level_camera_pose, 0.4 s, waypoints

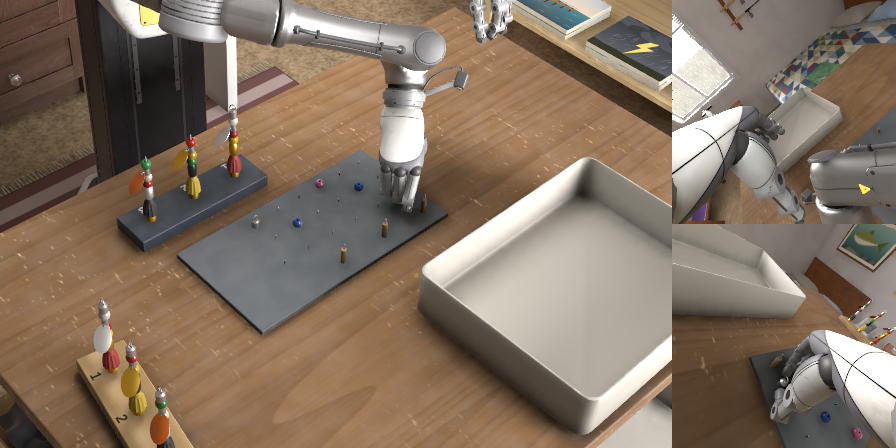R 168 1190 1303, 6 100 -3, -14 -3 -99, 10, tips 17 32 123, 18 69 124, 7 47 80, -11 44 71. L 216 880 1365, 0 100 0, -56 0 83, 104, tips 9 10 133, 25 -112 135, 6 -113 135, -11 -113 131. Camera 1203, 3 69 72, 100 -5 0
R542797576506600497486497401010t500500500i500500500m500500500r500500500 L554720591500600500444500583104t500500500i500500500m500500500r500500500

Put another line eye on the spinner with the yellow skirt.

R542797576506600497486497401000t502508500i501490500m500499500
